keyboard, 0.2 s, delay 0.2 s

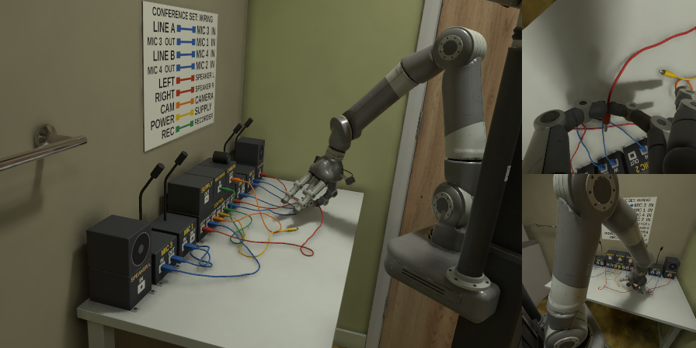R 216 525 1347, -24 97 3, -76 -17 -62, 0, tips 0 -15 157, 30 113 166, 0 9 160, -30 114 165. Camera 574, 2 30 95, 100 -7 0

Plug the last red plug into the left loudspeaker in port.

> a6 r2 s7 q16 x1 ring 0 1 -1
